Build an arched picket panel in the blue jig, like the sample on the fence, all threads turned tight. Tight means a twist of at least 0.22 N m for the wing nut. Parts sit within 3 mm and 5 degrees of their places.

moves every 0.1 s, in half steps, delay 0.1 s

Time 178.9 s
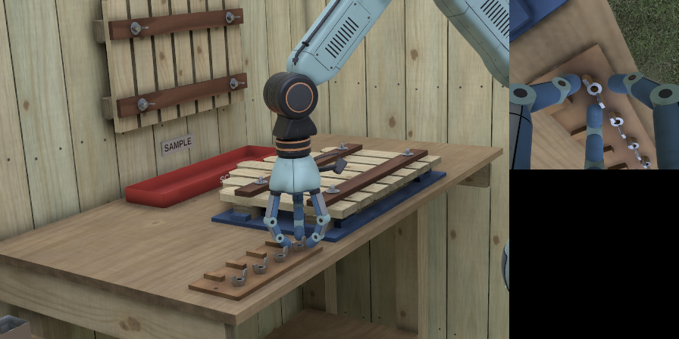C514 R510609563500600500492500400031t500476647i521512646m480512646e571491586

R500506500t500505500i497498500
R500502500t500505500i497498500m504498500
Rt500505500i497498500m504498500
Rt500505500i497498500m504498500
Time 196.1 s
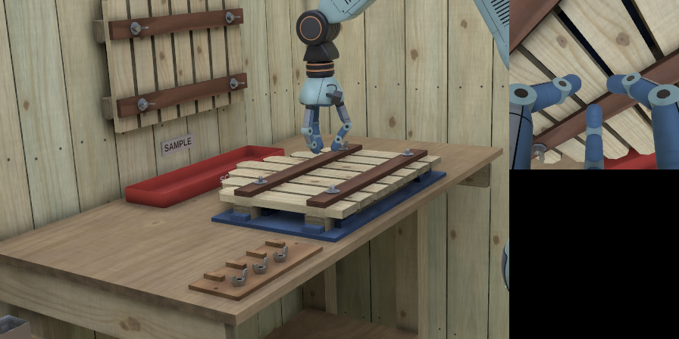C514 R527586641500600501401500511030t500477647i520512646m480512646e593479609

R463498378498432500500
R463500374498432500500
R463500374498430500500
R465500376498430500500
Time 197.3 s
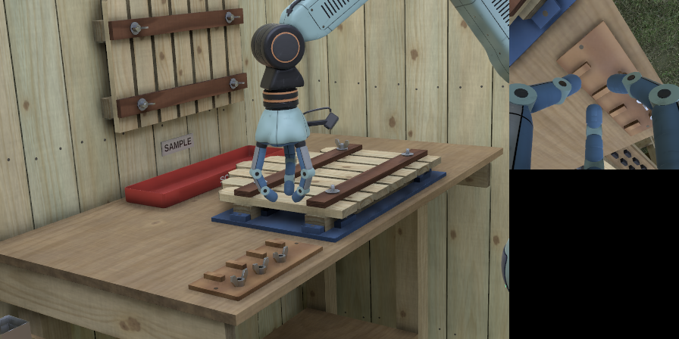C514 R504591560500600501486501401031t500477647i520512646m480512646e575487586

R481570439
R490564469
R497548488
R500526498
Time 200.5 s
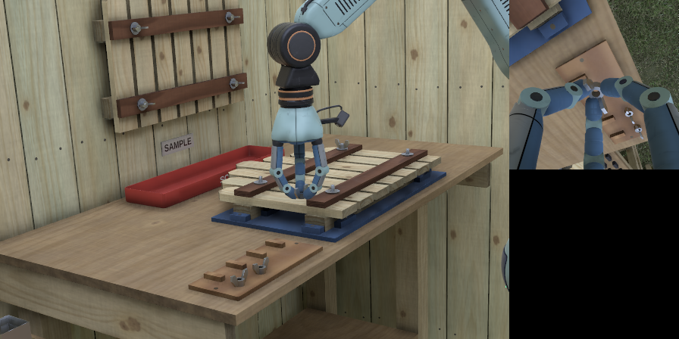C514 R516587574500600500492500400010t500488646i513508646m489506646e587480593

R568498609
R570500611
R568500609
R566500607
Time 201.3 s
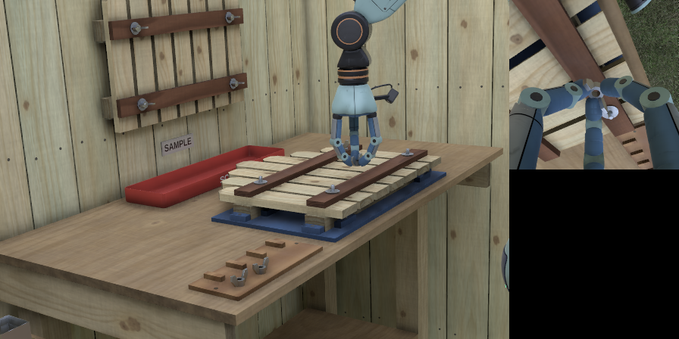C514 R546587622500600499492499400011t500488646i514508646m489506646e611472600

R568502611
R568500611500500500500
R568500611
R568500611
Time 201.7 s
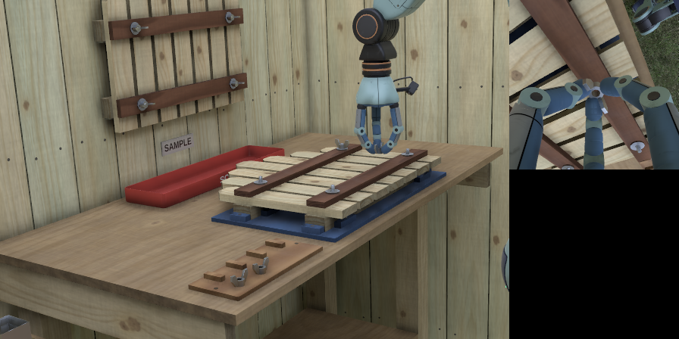C514 R561587646499600498492498400010t500488646i514507646m490506646e612472601

R566502609
R559502598
R552506582
R536518555
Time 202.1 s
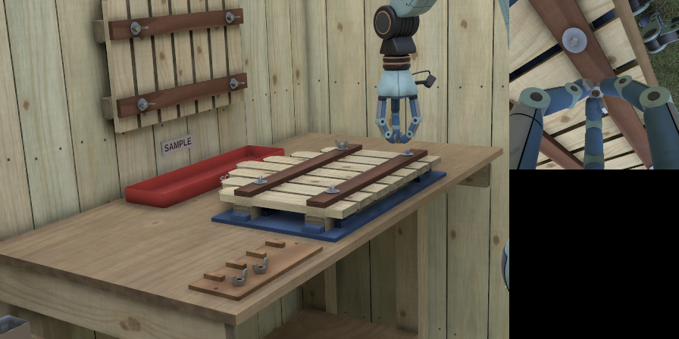C514 R574588667499600499492499400010t500488646i514507646m490506646e609474607

R518526533
R507520516
hold
hold
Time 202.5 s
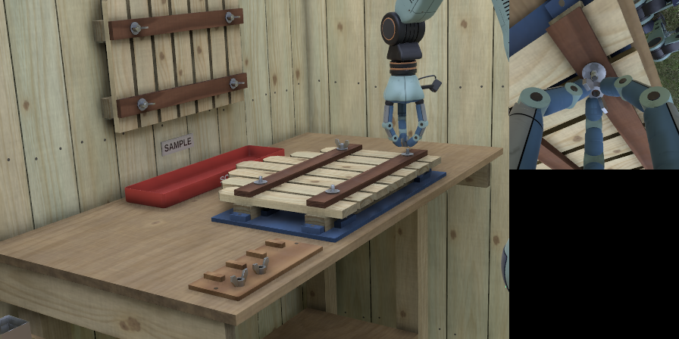C514 R576591671500600499492499400010t500488646i514507646m490506646e607475611

hold
R502500502502500498500
R504500504506500496500
R506502506506500496500
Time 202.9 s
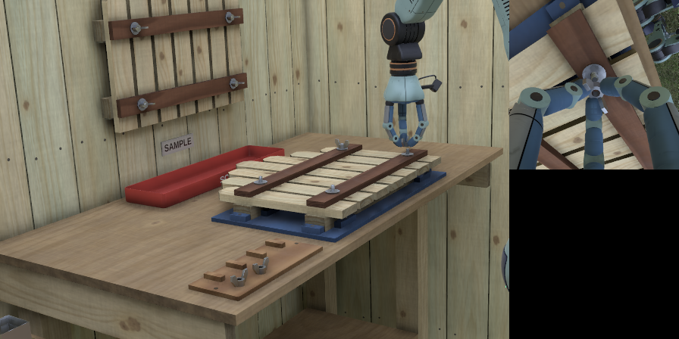C514 R577591672501600501492501400010t500488646i514507646m490506646e607475611

R506504504504500498500
R504506502502500498500
R502506500
R500506500t501510495i487491493m510495495
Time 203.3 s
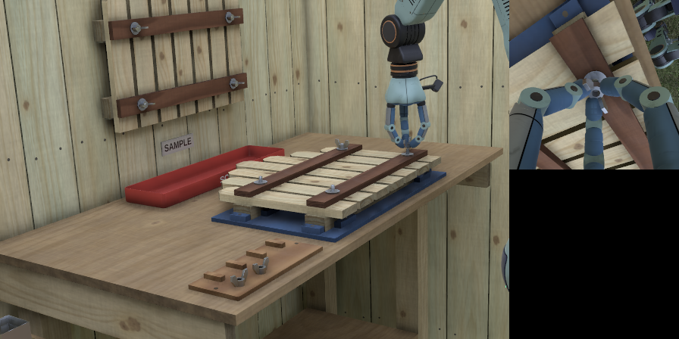C514 R578593672503600503492503400010t500488646i514507646m490506646e607475611

R502506502
R502506502500504500500
R500506500500512500500
R498506500500520500500
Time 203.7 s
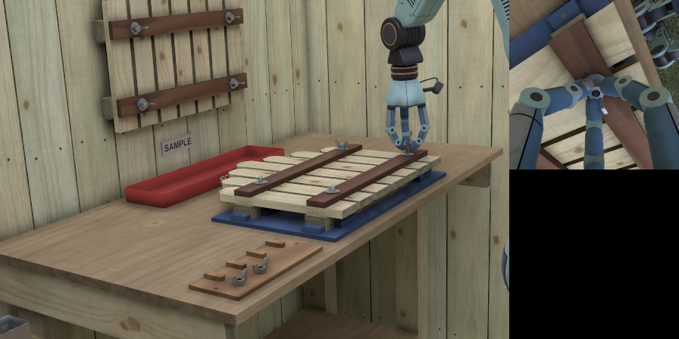C514 R578594672503600503488503401011t500488646i514508647m490506646e606476612

R498506500500528500500
R500506500500530500500
R500504500500526500500
R500502500500518500500
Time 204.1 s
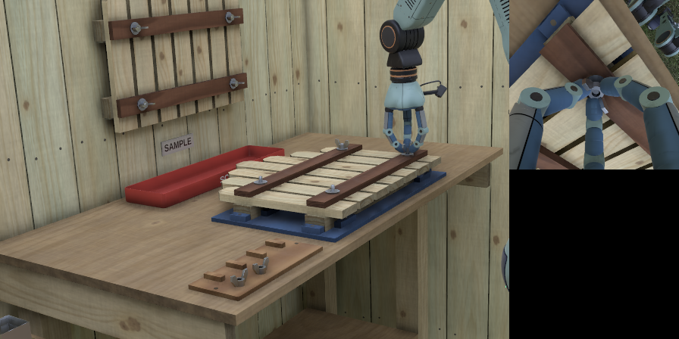C514 R578595673504600502468503405010t500488646i514507647m490506646e606476613

Rt501510495m508494495
R502502500
Rt501510495i486492492
Rt501510495
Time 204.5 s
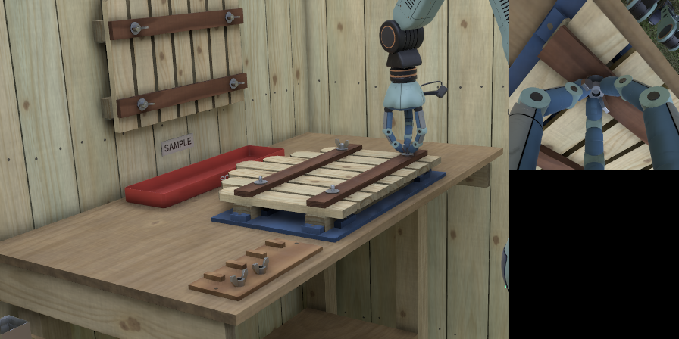C514 R578595673504600502465503406010t500488646i514507647m490506646e606476613

Rt501506497i492495496m505497497
Rt500501500i500499500m501500500
Rt500498500i502500500m499501500
Rt500496500i504502500m497502500
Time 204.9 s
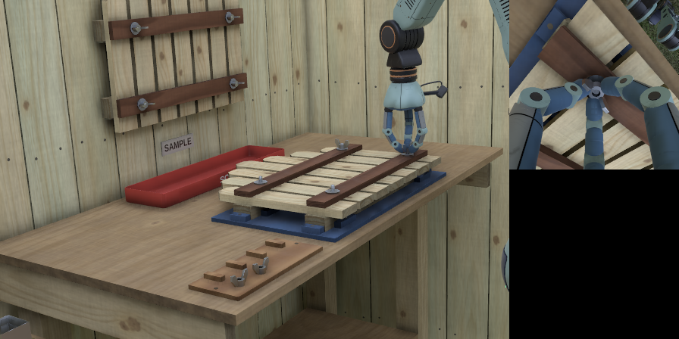C514 R578595673504600502465503406013t500487647i515508647m489507646e606476613

Rt500490500i507504500m491505500
Rt500483500i512507500m486508500
Rt500483499i507504500m489506500
Rt500493500
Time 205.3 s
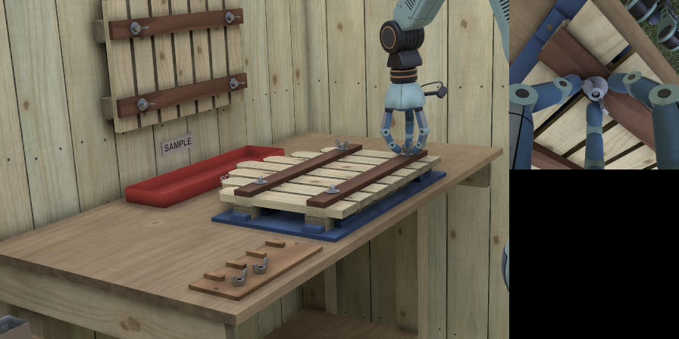C514 R578595672504600502465503406039t500471646i525514647m478513646e605476613

Rt500501500
Ri499500500
hold
hold
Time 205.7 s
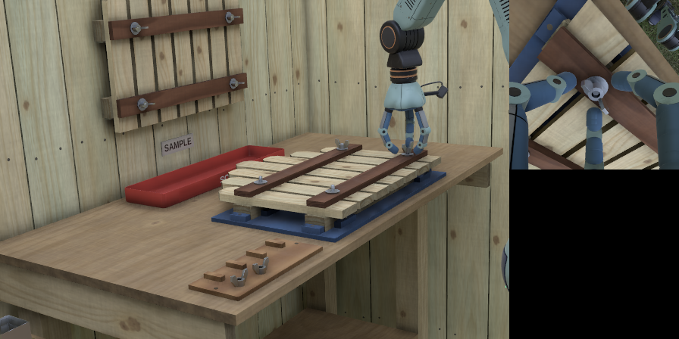C514 R578595672504600502465503406040t500472646i524514647m476514646e605476613

R500498496498500502500t500497500i502502499m497501500
R497490488496500506500i503502500
R502488478496500506500
R518492467
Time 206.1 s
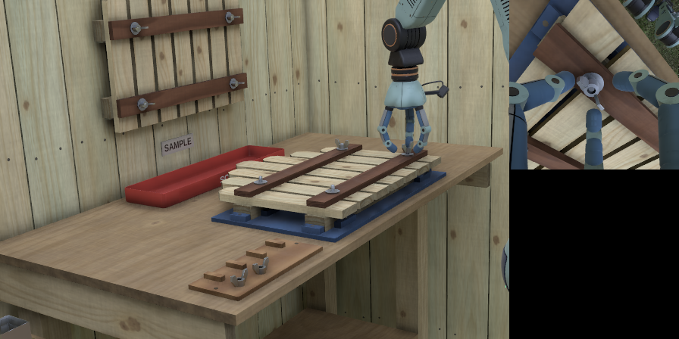C514 R578594670500600500465500406046t500469647i526515647m473515646e607475611

R519498456
R500500452
R477500462t500503500
R456502481t500504499
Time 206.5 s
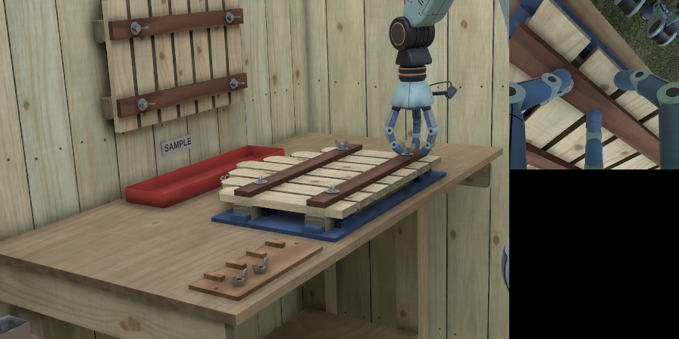C514 R578593661500600500465501406048t500465647i527516647m473515646e610473605

R452502506t500505499
R462502531t500505499
R483500545t500502500
R512502547
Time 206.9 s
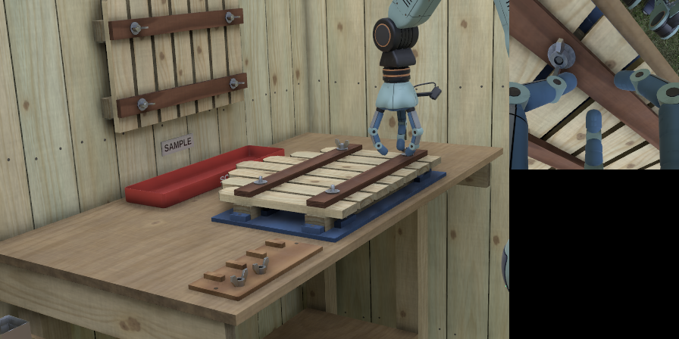C514 R571593665501600500465500406043t500473646i527516647m473515646e606475610

R533502536t500497501
R545500511t500495501
R543500485t500495501
R529500462t500495501
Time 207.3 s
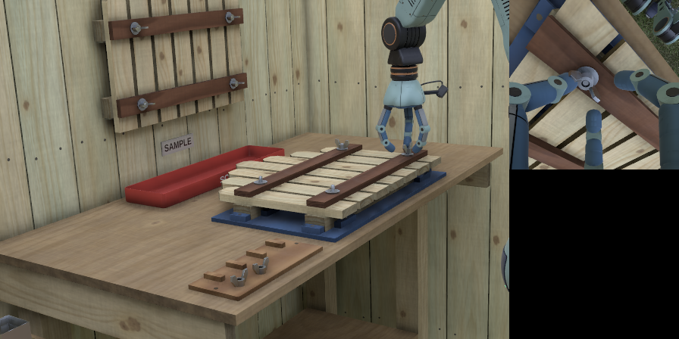C514 R579594668500600500465500406046t500470646i527516647m473515646e608475610

R507500453
R481500457
R460500475
R452502500t500505499
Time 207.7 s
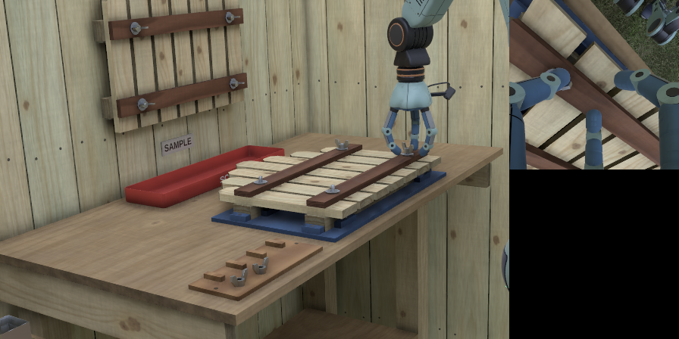C514 R576594660501600500465500406049t500464648i527516647m473515646e609473605

R456502525t500506499
R475502544
R504502548
R531500538t500498500
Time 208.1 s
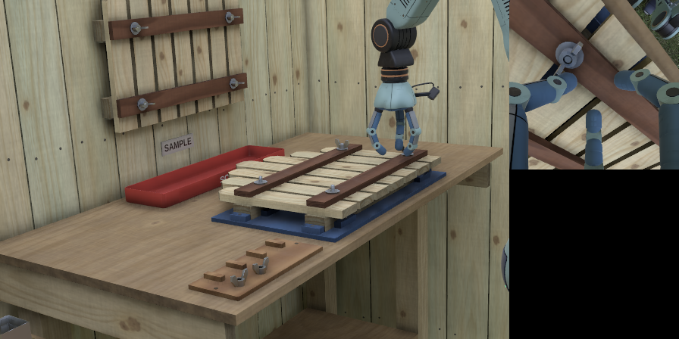C514 R571594667501600500465500406044t500473646i527516647m473515646e605476611

R546500519t500497501
R545500489t500496501
R534500467t500496501
R511500453t500497500
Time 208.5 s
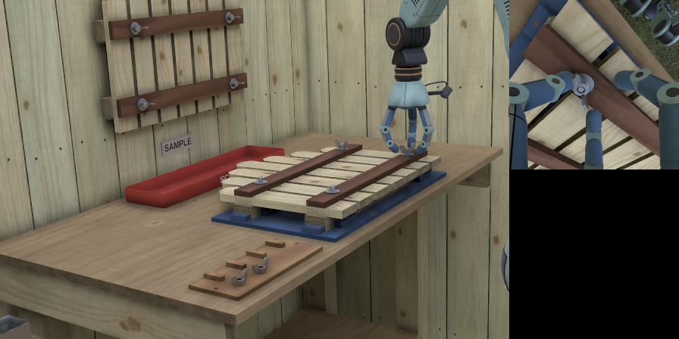C514 R580594667500600500465500406047t500468647i527516647m473515646e609474608

R485500455
R462500471t500502499
R454502495t500505499
R455502521t500506499
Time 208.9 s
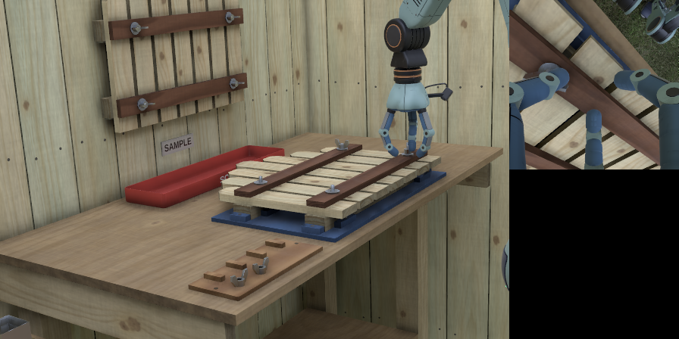C514 R574594660501600500465500407049t500465647i527516647m473515646e608474607

R471502540t500506499
R498502550
R523500544
R544500521t500496501
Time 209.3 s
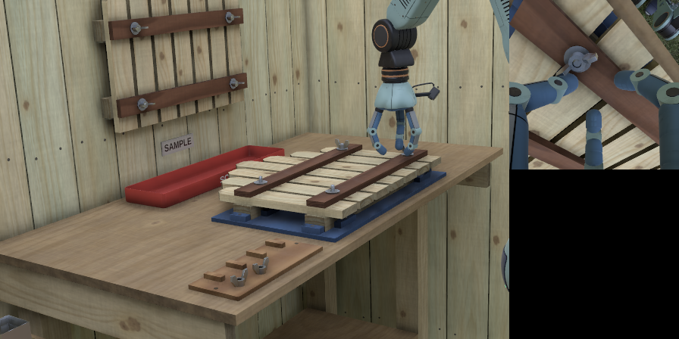C514 R573594669500600500465500406043t500474645i527516647m473515646e605476612

R546500495
R538500469t500495502
R517500455t500496501
R489500455
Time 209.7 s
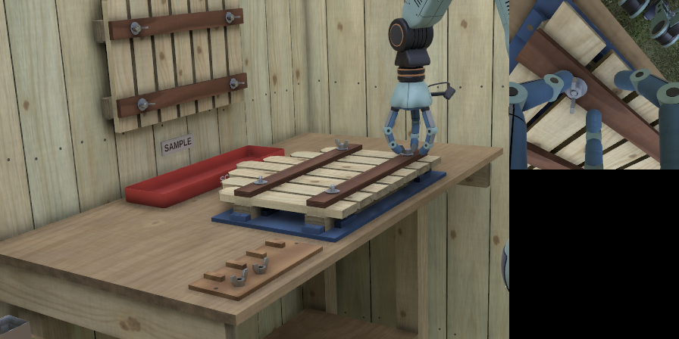C514 R580594664500600500465500406048t500466647i527516647m473515646e609474607

R465502466t500501500
R453502489t500504499
R455500515t500506499
R469502540t500505499
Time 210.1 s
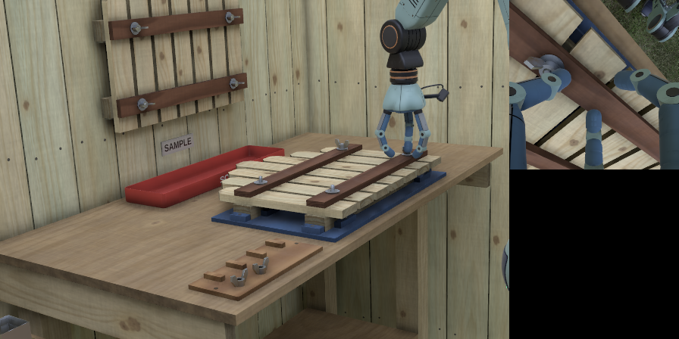C514 R572594661501600500464500407047t500468647i527516647m473515646e607474608

R493502547
R521502539
R530500524t500497501
R519500511t500496501
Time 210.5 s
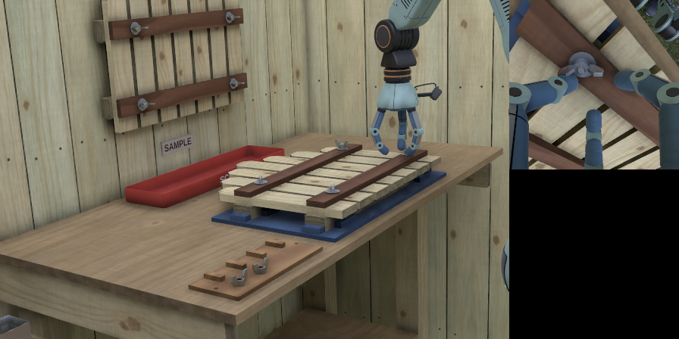C514 R574595669500600500465500406044t500473646i527516647m473515646e606476612

Rt500495501
hold
hold
Rt500497501
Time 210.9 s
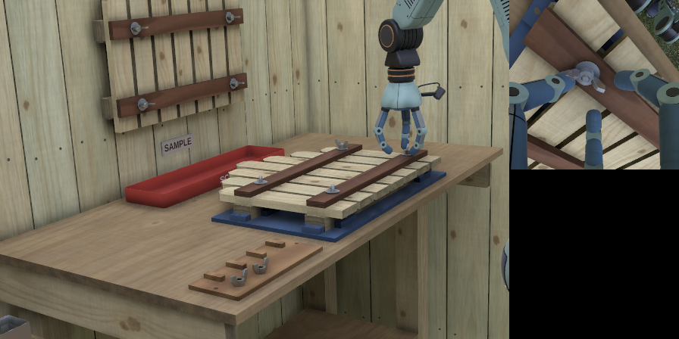C514 R575595669500600500465500406046t500470646i527516647m473515646e606476612

hold
hold
hold
R498500504500530500500t500498500
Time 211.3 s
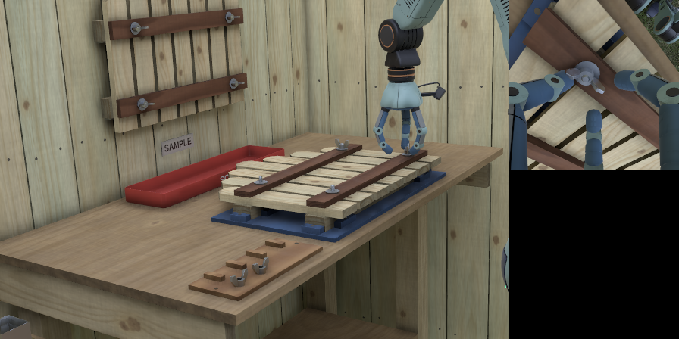C514 R575595669500600500465500406046t500469647i527516647m473515646e606476612

R495500508500558500500
R495500510500570500500
R497500510500572500500
R501500510500574500500
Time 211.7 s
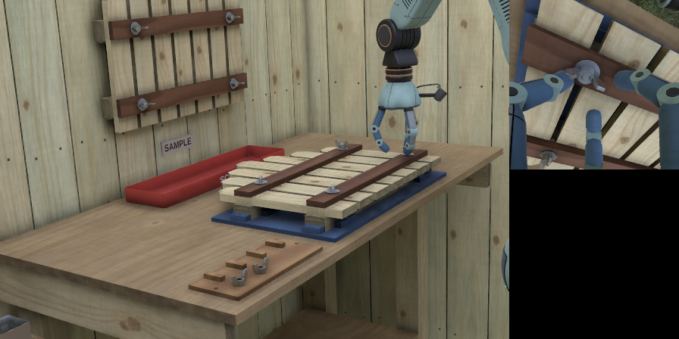C514 R573595671500600500425500434047t500468647i527516647m473515646e605476614

R501500510500574500500
R503500510500574500500
R503500510500572500500
R505500508500574500500
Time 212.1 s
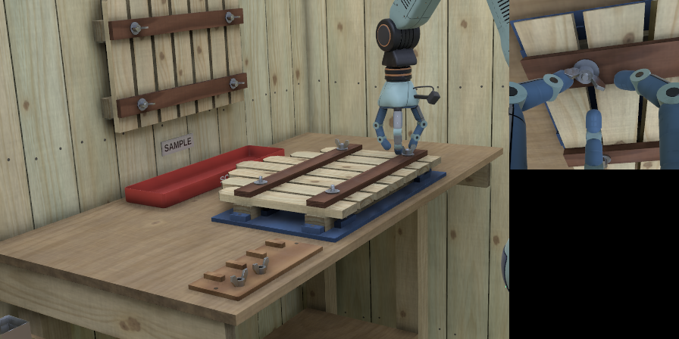C514 R574595674500600500401500484047t500468647i527516647m473515646e604477615

R507502508500574500500t500500501
R508502505500574500500
R508500503500574498500
R508500503500574498500t500500499
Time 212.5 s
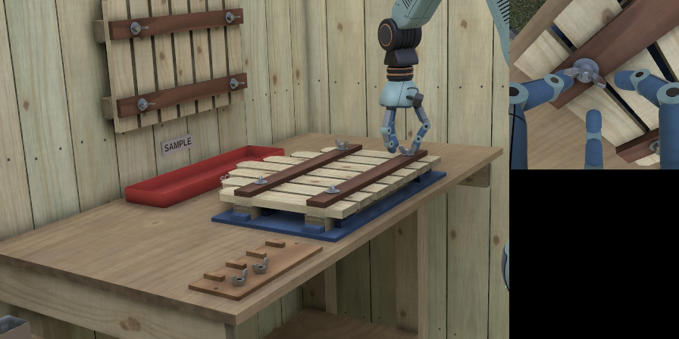C514 R575594676500600500408500539047t500468647i527516647m473515646e604477616

R508502501500574500500t500500499
R508502497500570500500
R508500495500566500500
R506500496500558500500
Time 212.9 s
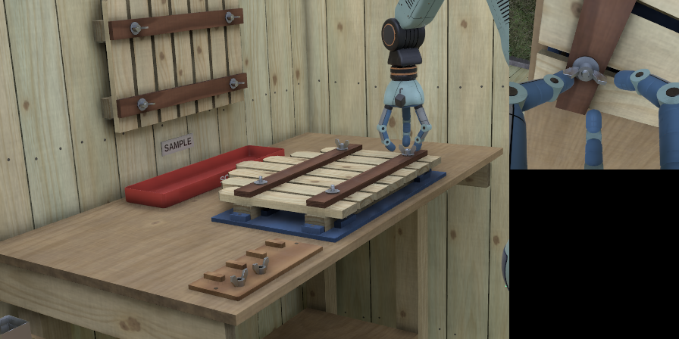C514 R578595678500600500438500579046t500469646i527516647m473515646e605477616

R502500494500550500500
R495500492500534500500
R493500492500520500500
R491500493498512500500
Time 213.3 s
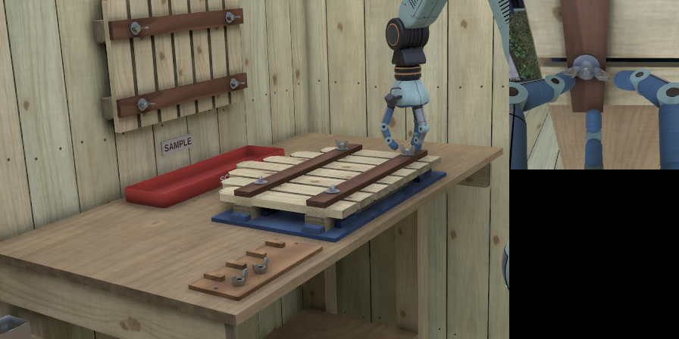C514 R580595678500600500459500591045t500470646i527516647m473515646e605477616

R490500495500512500500t500498501
R490500495500512500500
R489500493500512502500t500497501
R489500493500510502500
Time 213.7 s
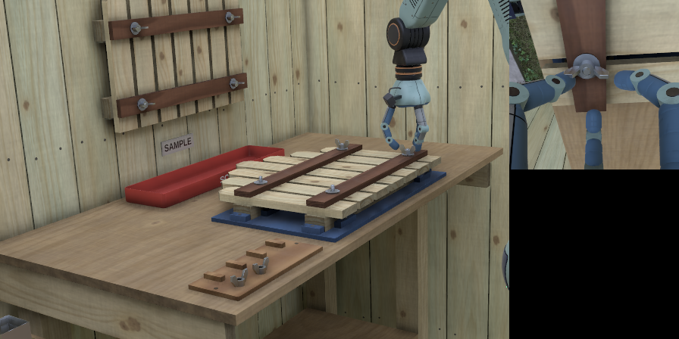C514 R580595678500600500465500594045t500471646i527516647m473515646e606477616

hold
Rt500496501
hold
R485500493500502500500t500495501
R483500493500482500500
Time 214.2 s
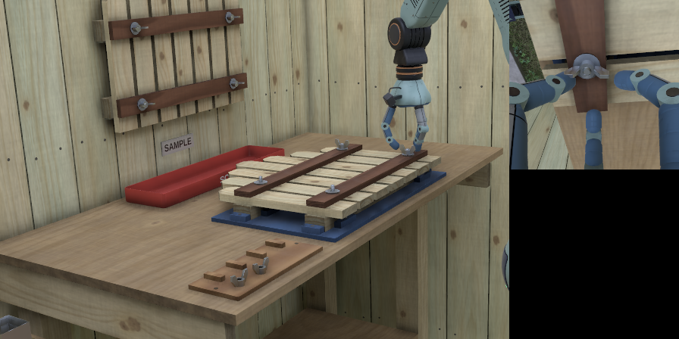C514 R580595678500600500465500594045t500471646i527516647m473515646e606477616

R481498493500464500500
R482496495498460500500t500495501
R486492495498468500500
R492480495500482500500
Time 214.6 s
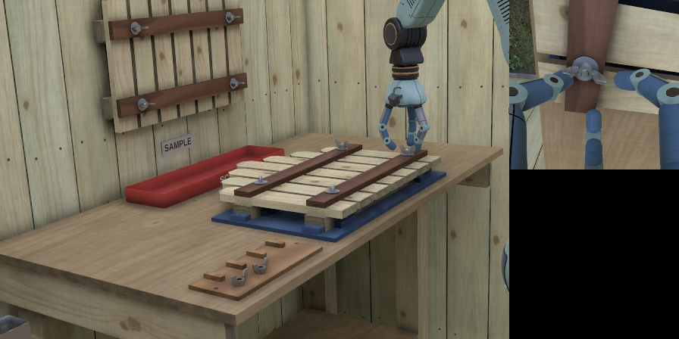C514 R578594678500600500441500580047t500467647i527516647m473515646e605477616

R493468490500492500500t500505500i495497500m504498500
R482466473500488500500t500506500
R466470450498478500500t500507499
R452482425498464500500t500506499i496498499m504498500
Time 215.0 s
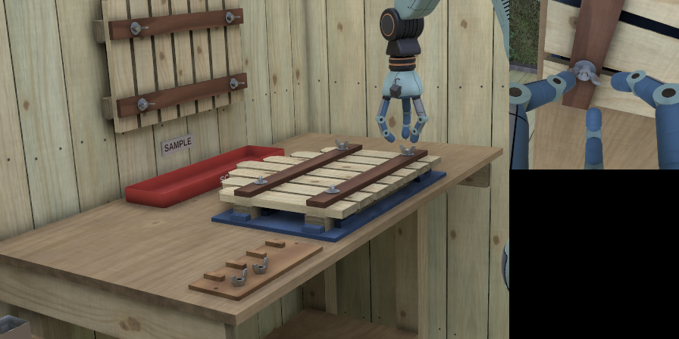C514 R574587672500600500432500573038t500472647i523513647m476513646e607475610

R443494406498454500500t500502499i498499499m501500500
R436500398500450500500t500505499i494497498m505498499
R434500397498448500500t500501500i499499500m502499500
R434500395498446502500t500503499i497498499m504498499
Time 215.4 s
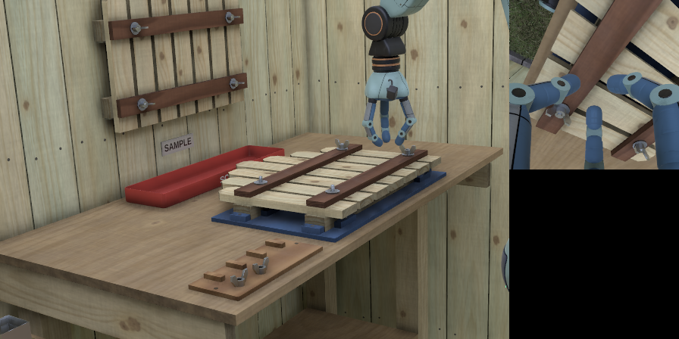C514 R561587650501600501410501543029t500477646i519511645m480512646e611473602

R434500395498446502500t500499501i502501501m499500501
R434500395498446500500m500500501
R434502393498446500500m499500501
R434502395498448502500
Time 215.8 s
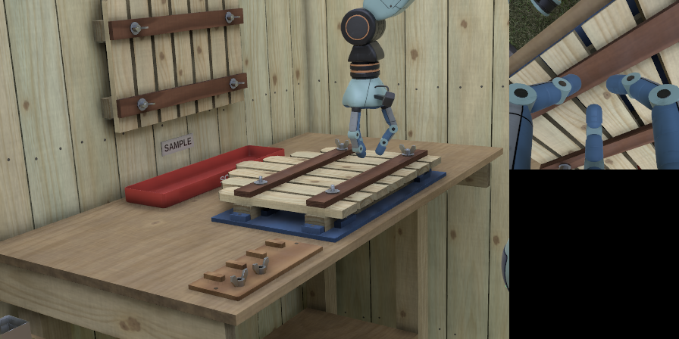C514 R547587627501600501400501504031t500476647i520512646m480512647e611473601

R434502397496448502500
R434502395496446500500
R432502393498444500500
R432502393498446500500
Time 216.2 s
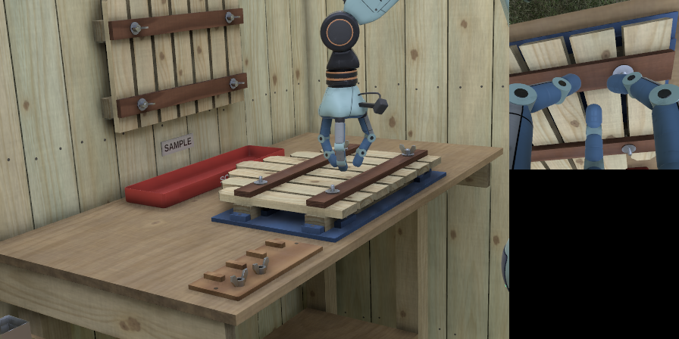C514 R533587604501600501407501464031t500476647i520512646m480512647e603475600

R434502395498448500500
R434502395498448500500
R432502393496446502500
R434502395496446502500
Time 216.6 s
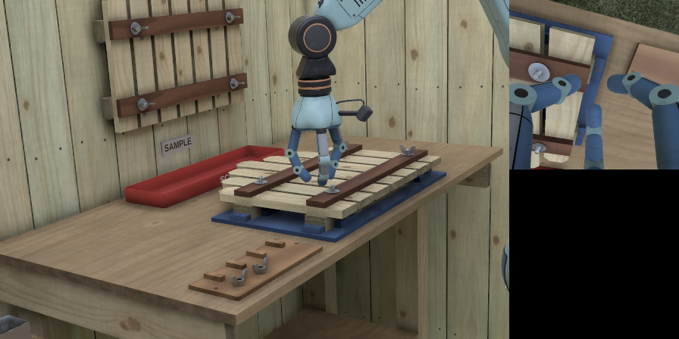C514 R518587580501600501428501431031t500476647i520512646m480512647e590479595

R434502393498446500500
R434504393498446500500
R434508397498448502500
R436522400498450502500
